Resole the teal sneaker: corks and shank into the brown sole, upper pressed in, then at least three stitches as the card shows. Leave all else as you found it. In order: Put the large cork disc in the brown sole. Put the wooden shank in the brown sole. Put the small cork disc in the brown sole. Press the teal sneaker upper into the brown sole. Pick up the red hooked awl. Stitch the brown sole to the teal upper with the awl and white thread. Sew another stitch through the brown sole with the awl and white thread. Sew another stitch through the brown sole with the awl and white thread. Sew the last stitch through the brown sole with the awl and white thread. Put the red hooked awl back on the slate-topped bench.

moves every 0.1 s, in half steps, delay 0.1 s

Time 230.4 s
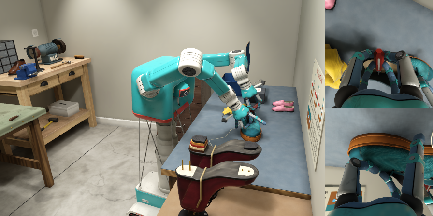C521 R600650564558581501556459572006t500491604i587500616m500511608r418500619e524560532 L614641600542591499566469431024t500519623i518500624m500482622r481500621e606587671

L478524496
L476522497503502501500
L477522499503502501500
L492510498
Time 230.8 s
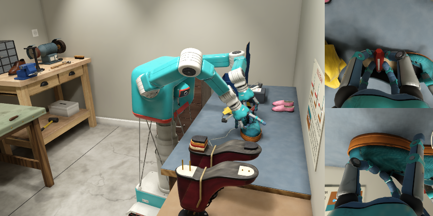C521 R600650564558581501556459572006t500491604i587500616m500511608r418500619e524560532 L610645600543590500565469430024t500519623i518500624m500482622r481500622e605589670

L497506499500500500500
hold
hold
R501510502i501500499r501500500
